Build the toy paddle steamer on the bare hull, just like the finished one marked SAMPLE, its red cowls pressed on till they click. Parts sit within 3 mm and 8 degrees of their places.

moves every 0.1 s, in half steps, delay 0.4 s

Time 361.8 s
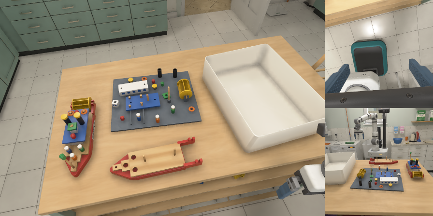C553 R581633283500600500600500505110e546558199

hold
R500496500
R500486500e500486500
R500470500e500470500
R500458500e500458500
R500448500e499456498
R500448500e499456498
R500452500e500456500
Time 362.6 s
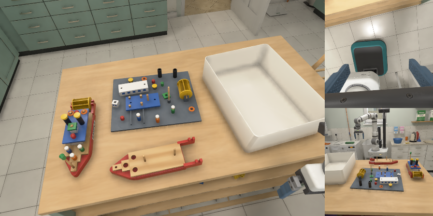C553 R581632283500600500600500505110e546557199

R500454500e500456500
R500454500e500456500
R500456500e500456500
R500458500e500456500
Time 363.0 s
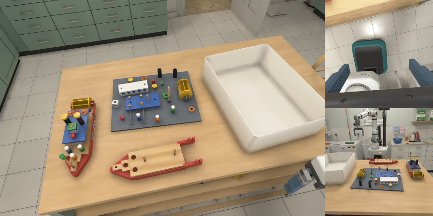C553 R581620283500600500600500505110e545548199

R500458500e500456500
R500458500e500456500
R500456500e500456500
R500458500e500456500
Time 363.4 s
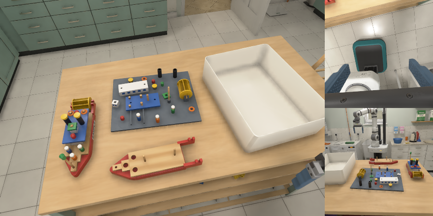C553 R581611283500600500600500505110e545539199

R500466500e501456502
R500480500e501466502
hold
hold
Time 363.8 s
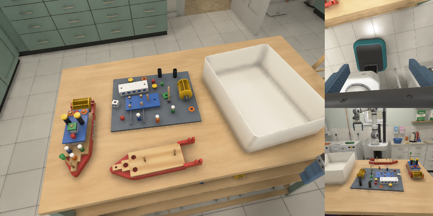C553 R581602283500600500600500505110e545530199

hold
hold
hold
B502500501
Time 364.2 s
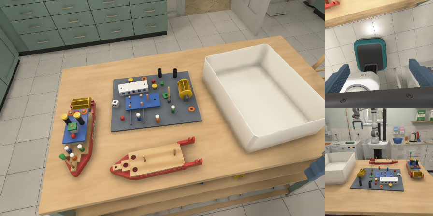C553 R581599283500600500600500505110e546523199

B508500503
B517500507
B527500512
B535501518
B542501523
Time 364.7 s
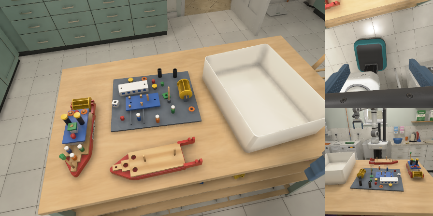C553 R581599283500600500600500505110e546524199

R498500501 B547501525
B550501527
B551502529
B549502528
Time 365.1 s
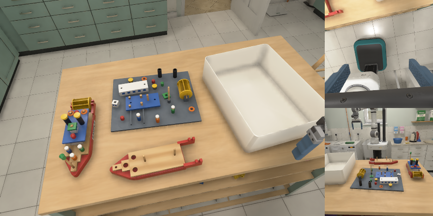C553 R578599296500600500600500507110e545524209

B544502526
B539502522
B531503518
B522503512
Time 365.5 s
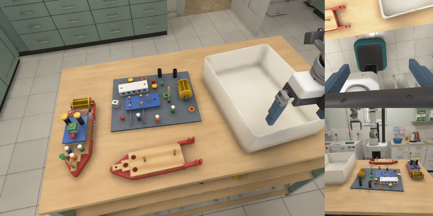C553 R571599318500600500599500512110e542524229

B511503505
R503498495
hold
hold
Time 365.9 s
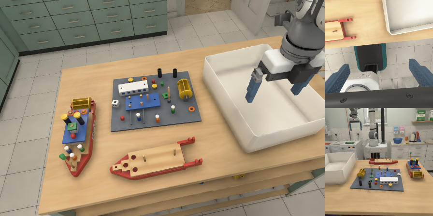C553 R564599334500600500598500517110e540524244

hold
hold
hold
hold
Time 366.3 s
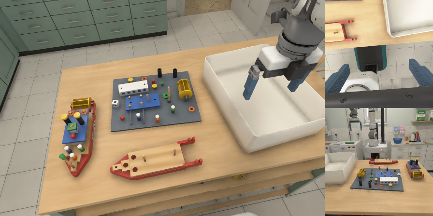C553 R563599335500600500598500518110e540524247

hold
B502500500
B509500500
B519500500
B526500500
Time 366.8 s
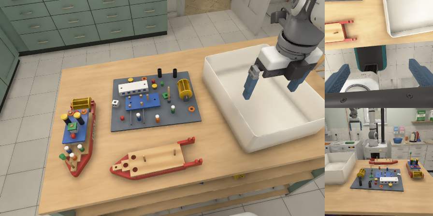C553 R563599335500600500598500518110e540524247

B524500498
B515499498
hold
hold
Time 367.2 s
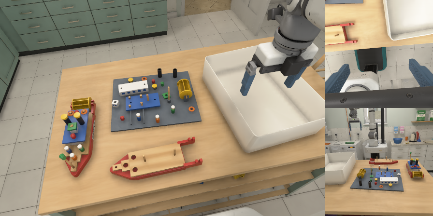C553 R562598340500600501598500518110e539524251

hold
hold
hold
hold
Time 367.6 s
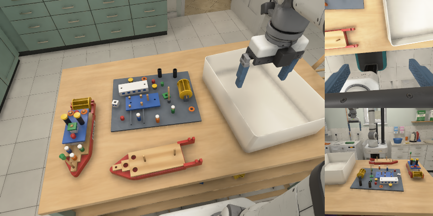C553 R561599346500600500598500518110e538524257

hold
R491514515 B500500500
R483528530500496500484
R475546549501484502500
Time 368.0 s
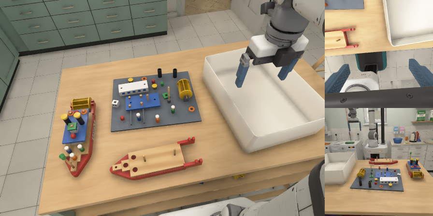C553 R561599346500600500598500518110e538524258

R470556561504474502500
R467560564506466501500
R464560563507462502500
R464560563507460502500
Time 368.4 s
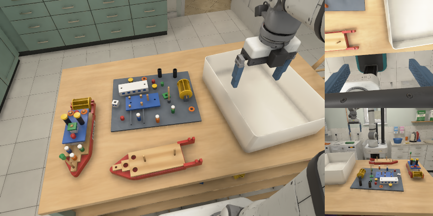C553 R559602350500600500598500520110e538524260

R465560565505460503500
R465560565505460503500
R465560565505460503500
R466558562505460503500
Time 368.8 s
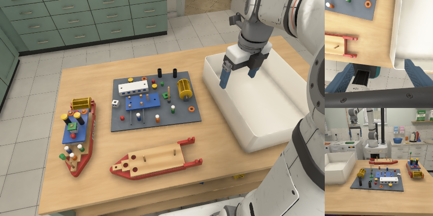C553 R552615363498600503590500543094e540525273

R466560562505460503500
R464560563505460506500
R464560563504460505500
R466560562504462505500
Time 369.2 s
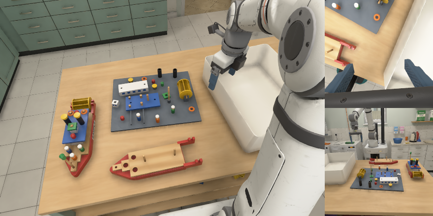C553 R545627376495600505574500567094e541528288

R466560562504462505500
R466560562502462506500
R466560562502460506500
R464560561502460506500
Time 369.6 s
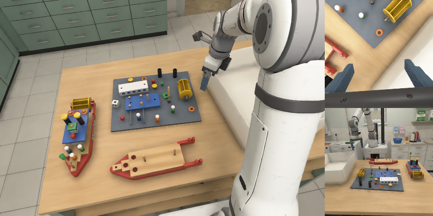C553 R538640389491599506552500585094e540534304

R464558561502460506500
R464558561502462506500
R466560562502462506500
R466562562502466506500
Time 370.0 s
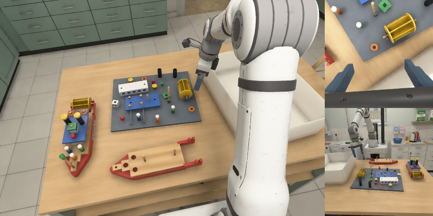C553 R531652402486599503527501596094e539544319

R467560558501472504500
R476554540501484502500
R488544523
R496524508
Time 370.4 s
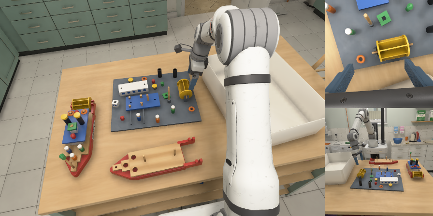C553 R524664415482598500499500600094e537557334

hold
hold
hold
R500500500
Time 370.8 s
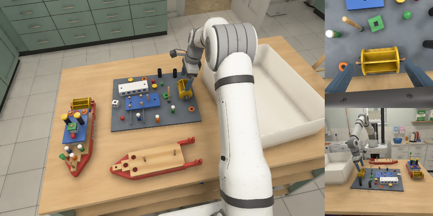C553 R519675422481598498489500599094e534569343

R500502500
R500510500
R501520502
R501528502
R501530502
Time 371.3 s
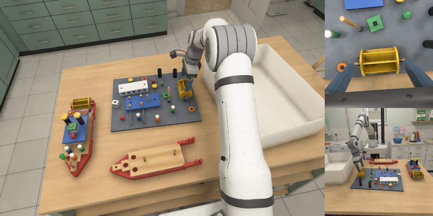C553 R519675423481598498489500599094e534570344

R500524500
R500516500
hold
hold
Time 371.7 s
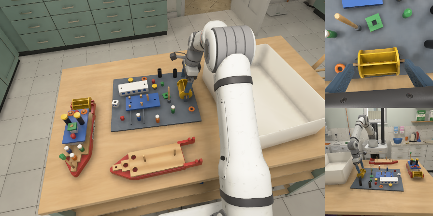C553 R519679423481598498489500599094e534572345

hold
R502500499498500501472
hold
R500500500
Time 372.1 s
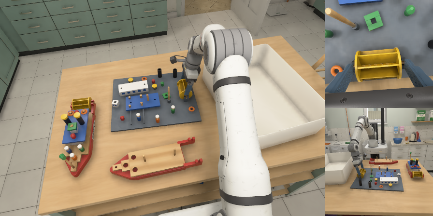C553 R519683423481598498489500599094e534574346

hold
hold
hold
R500490500
R500472500
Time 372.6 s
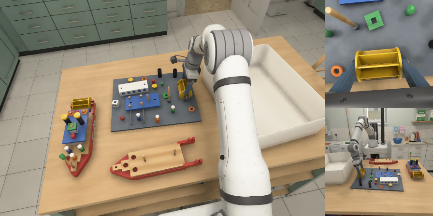C553 R520683423480598498489500599080e535575347

R500446497
R502420493500498500500
R501402486
R502394475500498500500
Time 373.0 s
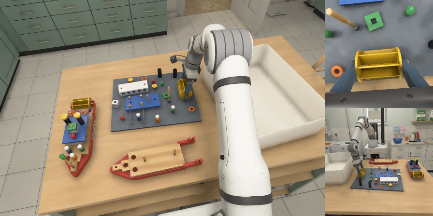C553 R519681423480598498489500599079e534574346

R503404453500496500500
R504426427
R506456404
R508484390500498500500
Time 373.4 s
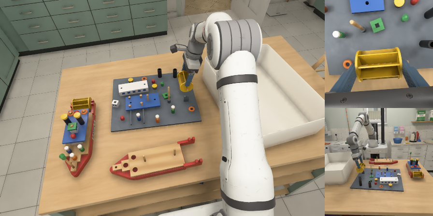C553 R520665421480598498489500599079e535566341

R507502386500496500500
R507508386
R507506386497496500500
R508506384
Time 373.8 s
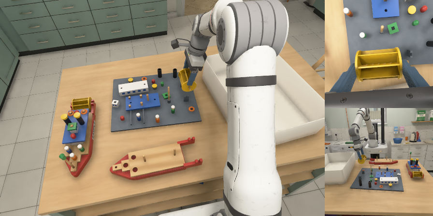C553 R520652405480598498487499599079e535551328

R508508384
R507508383500496500500
R505508384
R507506386
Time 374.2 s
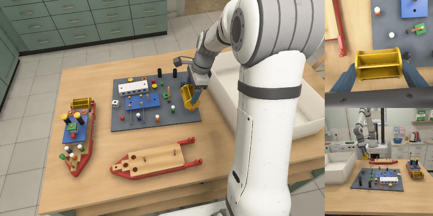C553 R521653385480598498485499599079e536539313

R506522394497498500500
R506550410497496500500
R505578434
R504590463500498500500
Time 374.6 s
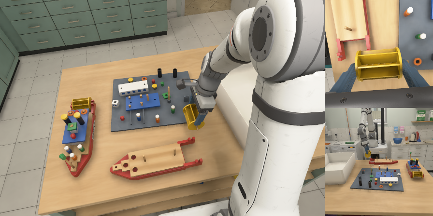C553 R523655361480598498483499598079e537531298

R502584483
R501564494
R500538497
hold
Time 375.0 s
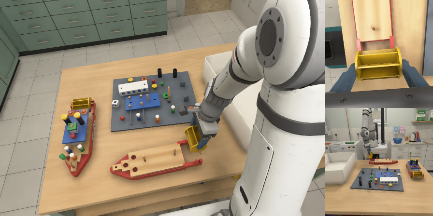C553 R524667341480598496481500598079e537530294

R502502499
hold
R500500500
R500500500
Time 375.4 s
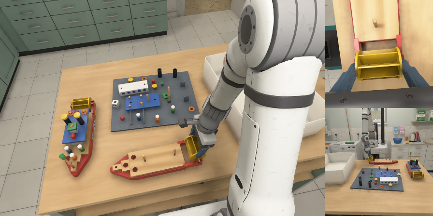C553 R524679340480598497480499598079e537535306

R501502502
R503506503
R501508502
R500510500
R500510500
R500512500
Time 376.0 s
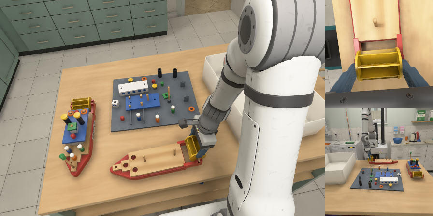C553 R524679340480598497480499598079e537536307

R500510500
R500510500
R500510500
R500508500
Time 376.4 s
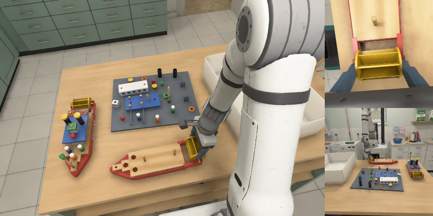C553 R524681340480598497480499598079e537537309

R500504500
hold
hold
R500500500499500498510
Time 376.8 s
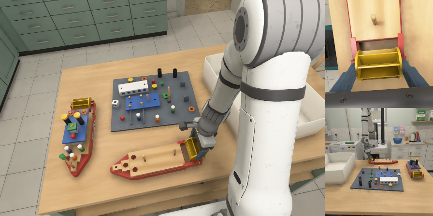C553 R524683340480598497480499598079e537538312

hold
hold
hold
hold
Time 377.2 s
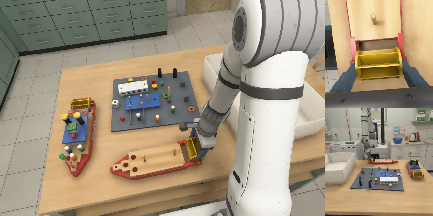C553 R524684340480598497480500598079e537539312

hold
R500488500
R502470499
R498444501
R495422504
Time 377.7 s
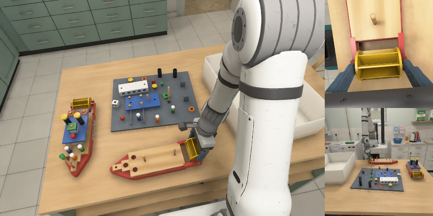C553 R524684340481598496480500598089e536539313

R481428524501500502477
R456462554
R438494579498500501500
R430510591497500503500
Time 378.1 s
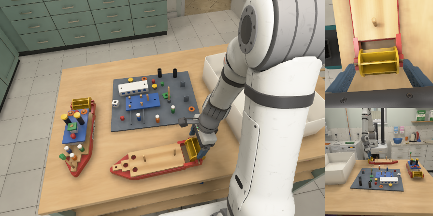C553 R524678340481598496480500598089e537535307

R430512589
R432512587501500504500
R430512589501500504500
R430512589501500504500
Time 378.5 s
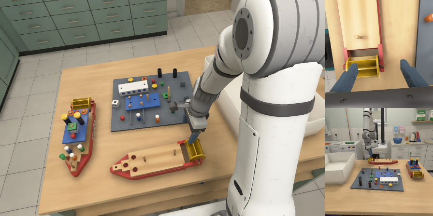C553 R515669352480598496480500598074e533533302

R432512587499500506500
R432512587
R432514587501502504500
R430514589
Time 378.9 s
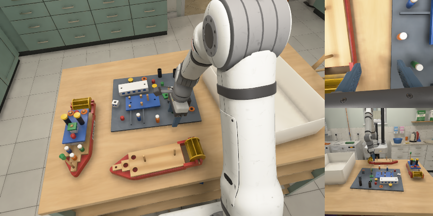C553 R501672371478597495480500598066e527541315

R432512587501500504500
R432512587
R432514587501500504500
R430512589501502504500
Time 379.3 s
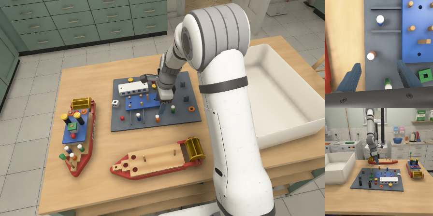C553 R489674386476597495480500598066e520551326

R430512589499502506500
R432512587
R435514585
R435512582501500504500
